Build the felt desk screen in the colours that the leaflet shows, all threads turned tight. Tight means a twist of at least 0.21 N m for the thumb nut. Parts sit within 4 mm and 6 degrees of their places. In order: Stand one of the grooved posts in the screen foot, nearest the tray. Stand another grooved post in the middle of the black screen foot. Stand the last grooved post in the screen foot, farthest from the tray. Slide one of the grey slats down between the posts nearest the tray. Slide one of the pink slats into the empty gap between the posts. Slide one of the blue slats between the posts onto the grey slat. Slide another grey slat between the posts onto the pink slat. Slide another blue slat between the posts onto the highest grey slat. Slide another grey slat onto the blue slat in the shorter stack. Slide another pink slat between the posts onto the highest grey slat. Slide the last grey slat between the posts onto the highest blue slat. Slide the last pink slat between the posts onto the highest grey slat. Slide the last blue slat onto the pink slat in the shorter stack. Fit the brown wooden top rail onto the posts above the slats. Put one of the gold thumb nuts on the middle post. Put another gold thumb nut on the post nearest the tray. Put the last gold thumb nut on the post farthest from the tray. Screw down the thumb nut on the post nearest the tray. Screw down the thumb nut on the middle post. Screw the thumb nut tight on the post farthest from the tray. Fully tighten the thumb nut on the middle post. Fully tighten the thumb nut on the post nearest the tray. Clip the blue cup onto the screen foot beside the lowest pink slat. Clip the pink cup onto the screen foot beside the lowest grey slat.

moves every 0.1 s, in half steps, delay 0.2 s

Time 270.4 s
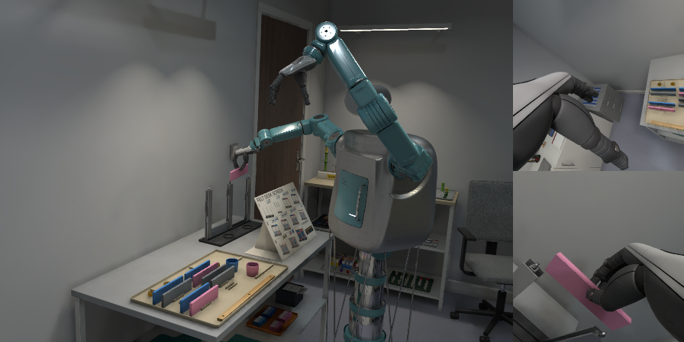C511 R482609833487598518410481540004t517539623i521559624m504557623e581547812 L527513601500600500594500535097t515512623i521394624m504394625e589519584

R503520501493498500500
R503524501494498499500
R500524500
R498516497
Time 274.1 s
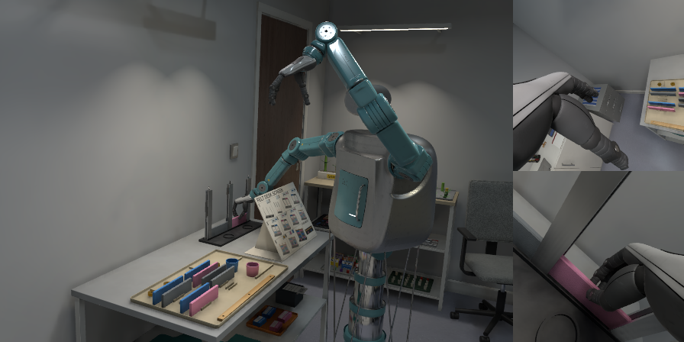C511 R482675833482598504410482541004t517539623i521559624m504557623e556578804 L527513601500600500594500535097t515512623i521394624m504394625e589519584

hold
hold
Rt500509497i500496498m500496498
Rt500501500i500499500m500499500
Rt500499500i500501500m500501500
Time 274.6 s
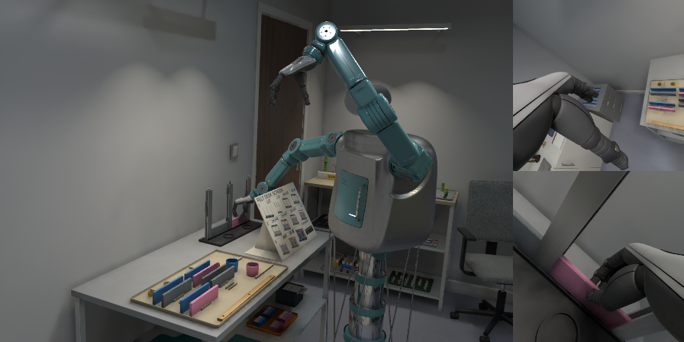C511 R483675833482598504410482540004t517539623i521559624m504557623e556578804 L527513601500600500594500535097t515512623i521394624m504394625e589519584

Rt500499500i500502500m500502500
Rt500498500i500502500m500502500
Rt500498500i500503500m500503500
Rt499490500i500508501m500508501
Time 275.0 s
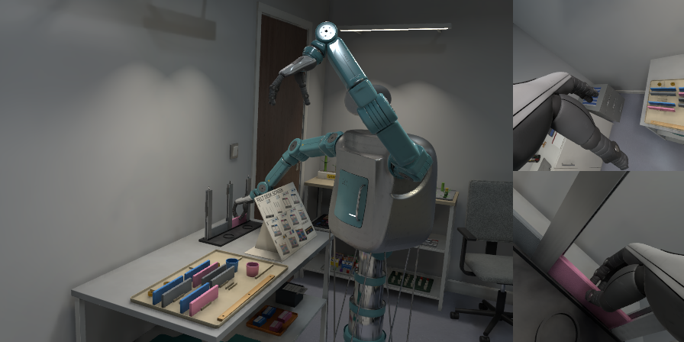C511 R483675833482598504410482541008t517537623i522561624m504559623e556578804 L527513601500600500594500535097t515512623i521394624m504394625e589519584

Rt499490501
Rt499491501m500507502
hold
Rt500497500
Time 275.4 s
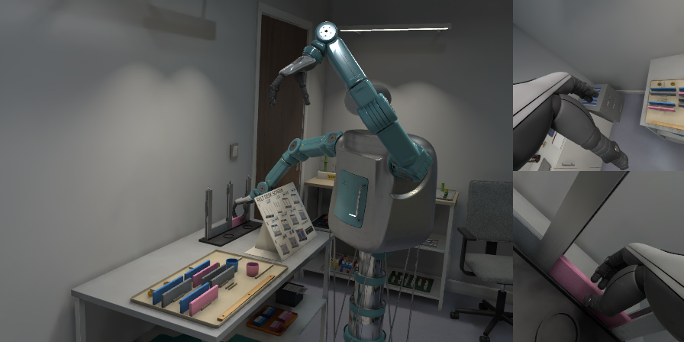C511 R483675833482598504410482541025t515527624i522568625m504567624e556578804 L527513601500600500594500535097t515512623i521394624m504394625e589519584

Rt500498500
R500494500
R500484500
R500464500
R502444499
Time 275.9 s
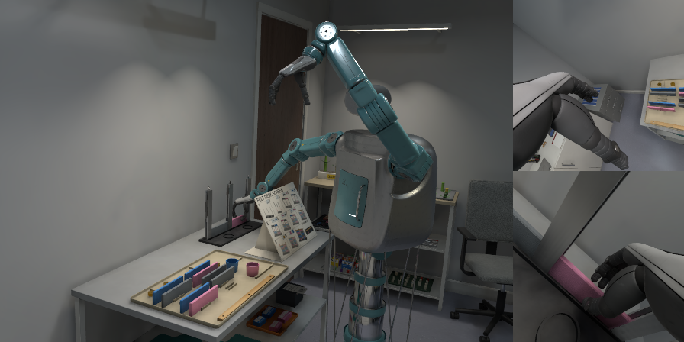C511 R483673833482598504410482541029t515525624i522569625m504569625e557577804 L527513601500600500594500535097t515512623i521394624m504394625e589519584

R511436495
R531442481
R550448470
R562446463e560436520
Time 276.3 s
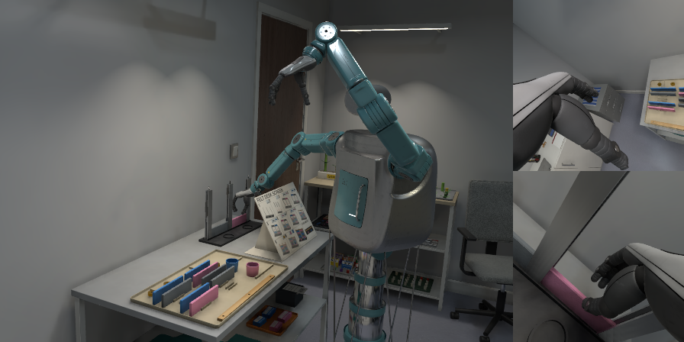C511 R484662832482598504410482541029t515525624i522569625m504569625e564566809 L527513601500600500594500535097t515512623i521394624m504394625e589519584

R559436462e558430514
R544420465e552424505
R532408473e549420498
R531402481e545412488
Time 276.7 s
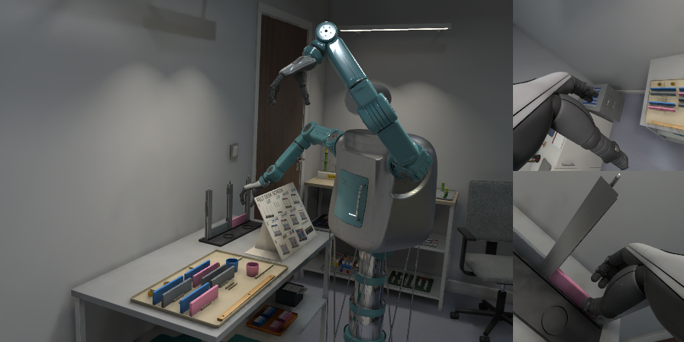C511 R496650825482598505411482541029t515525624i522569625m504569625e577552812 L527513601500600500594500535097t515512623i521394624m504394625e589519584

R533406485
R531416488
R526432492
R519454496
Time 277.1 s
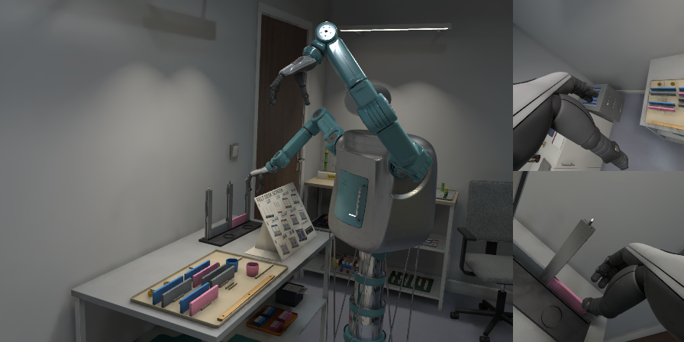C511 R503629821482598505410482540029t515525624i522569625m504569625e586534809 L527513601500600500594500535097t515512623i521394624m504394625e589519584

R512474499
R506490501
hold
hold
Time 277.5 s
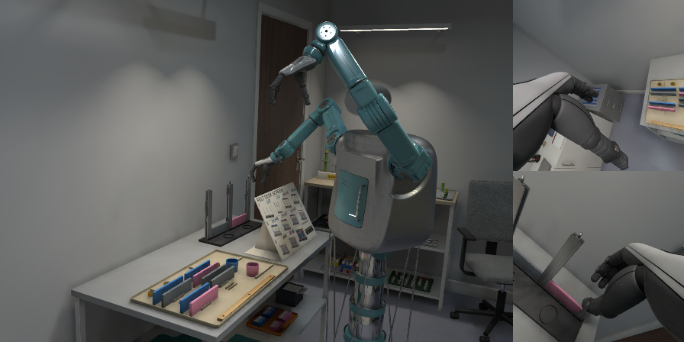C511 R507620820482598504410482540029t515525624i522569625m504569625e590528806 L527513601500600500594500535097t515512623i521394624m504394625e589519584

B501501500
B506505506
B516513516
B527523528
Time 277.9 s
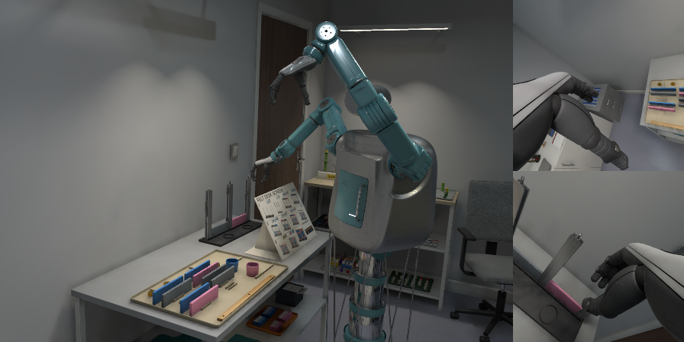C511 R504621817482598504410482539029t515525624i522569625m504569625e588528805 L527512599500600500593500536097t515512623i521394624m504394625e589519583

B536531537
B541536543
B541537544
B538534540
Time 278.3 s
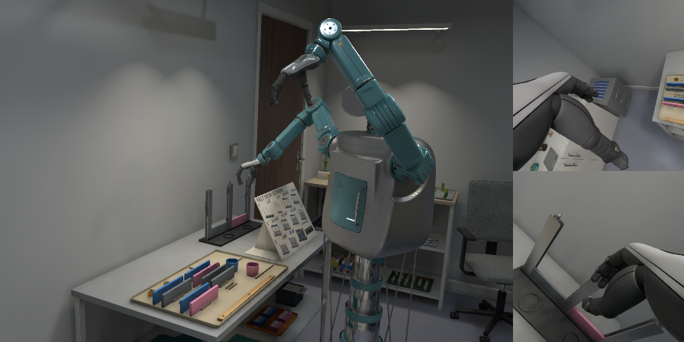C511 R483621788482598502406482530029t515525624i522569625m504569625e567528784 L527513572500600500589500546097t515512623i521394624m504394625e592519563

B532527533
B522519523
B510509512
hold
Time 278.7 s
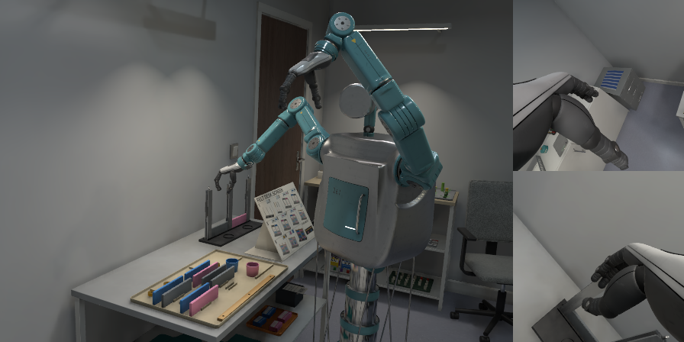C511 R464620753482598501404482520029t515525624i522569625m504569625e548528760 L531513544500600501584499555097t515512623i521394624m504394625e596519543

hold
hold
hold
hold
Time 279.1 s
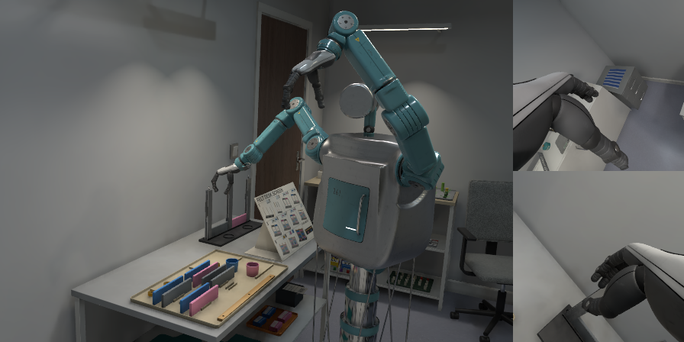C511 R464621755482598500404482520029t515525624i522569625m504569625e548528760 L532513547500600500584500555097t515512623i521394624m504394625e596519543

hold
hold
hold
hold
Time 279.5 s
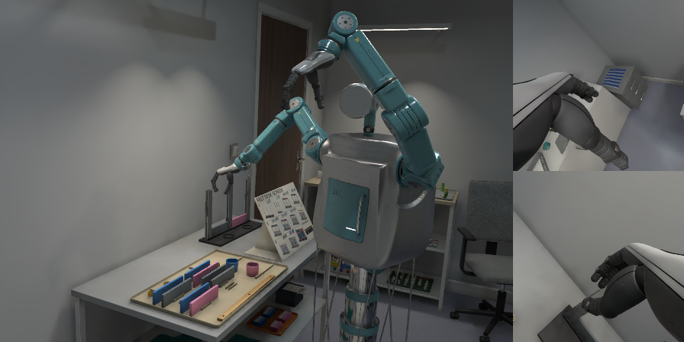C511 R464620755482598500404482520029t515525624i522569625m504569625e548528760 L532513546500600500584500555097t515512623i521394624m504394625e596519543

hold
R499504486t500504500i499498500m500496500
R498510468499502498500t500505500i499496500m500495500
R494518442499504498500
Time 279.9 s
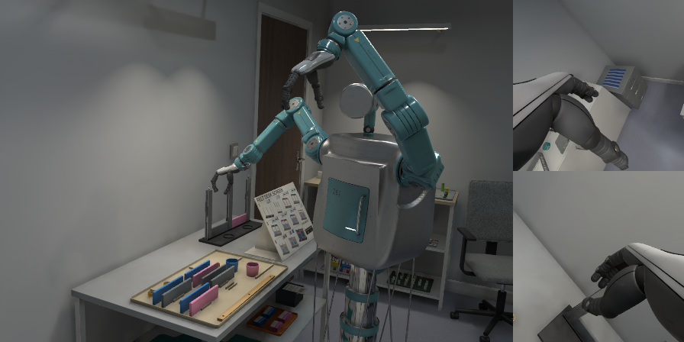C511 R464621752482598500404482520027t515526624i521568625m504567625e547528760 L532513546500600500584500555097t515512623i521394624m504394625e596519543

R492524419501506497500t500501500i500499500m500499500
R491530402500506496500t500506498i500497499m500498499
R492532393500506496500t500501500i500499500m500499500
R491534392499506496500t500504499i500498499m500498499
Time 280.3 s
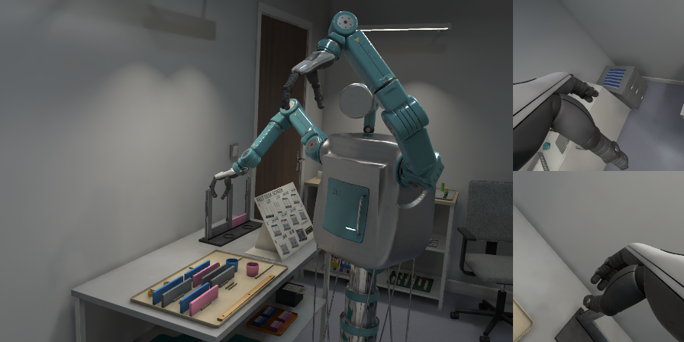C511 R463626738484599501404484523020t515530624i521565625m504564625e539531758 L532513545500600500584500555097t515512623i521394624m504394625e596519543

R490534390499506496500t501510498i500494499m500496499
R489532390499506496500t502517495i500489497m501494498
R489532390500506496500t500496501i500502501m500502501
R489534392500506496500i500505502
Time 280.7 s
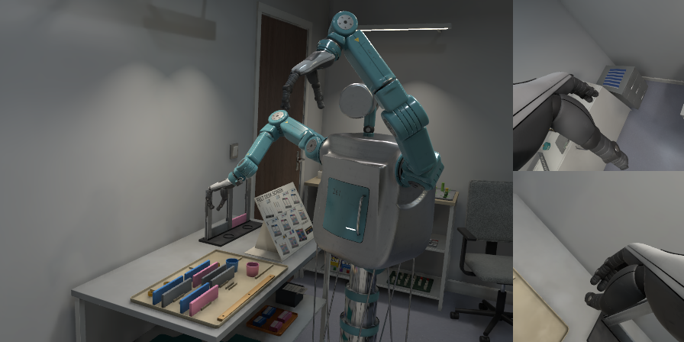C511 R461633714487599500405487528005t516539622i521559623m504560624e526548758 L532513546500600500584500555097t515512623i521394624m504394625e596519543

R489534390499506496500
R489532390499506496500
R489532390499506496500
R489534390499506496500
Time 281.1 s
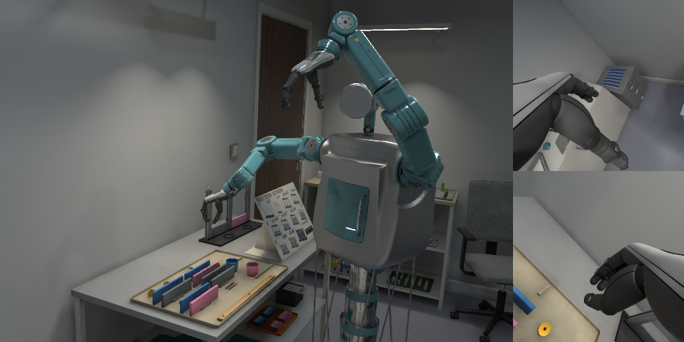C511 R458640691491600501406491533018t515530624i521564625m504564625e515578749 L532513546500600500584500555097t515512623i521394624m504394625e596519543

R490534388501504497500
R492534387501504497500
R492534389499506496500
R492534389499506496500
